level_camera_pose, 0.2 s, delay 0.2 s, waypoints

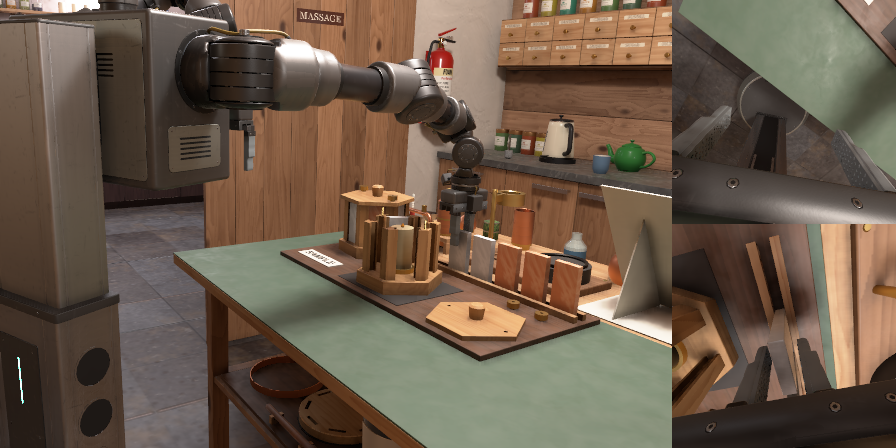R 309 352 1377, 0 100 0, 83 0 55, 30. L -232 176 1302, 0 100 0, 85 0 -52, 110. Base. Camera 1252, 1 23 97, 100 -3 0
R577588594500600500583500555030 L442544576500600500585500448110 B500500500

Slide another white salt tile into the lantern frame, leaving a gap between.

R577588594500600500583500555000
